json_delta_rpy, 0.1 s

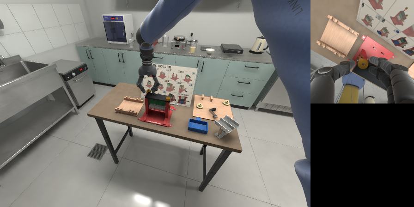R 844 73 195, 1 0 -100, 25 -97 0, 39, tips 0 -31 177, 15 30 178, -15 30 178. Base. Head 2 39. Camera 143 2 649, 77 3 -63, 4 -100 0

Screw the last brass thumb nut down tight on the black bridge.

{"arm": {"position": {"x": 0.4, "y": -0.6, "z": -0.1}, "rotation": {"roll": 0.0, "pitch": 0.0, "yaw": 10.5}}}
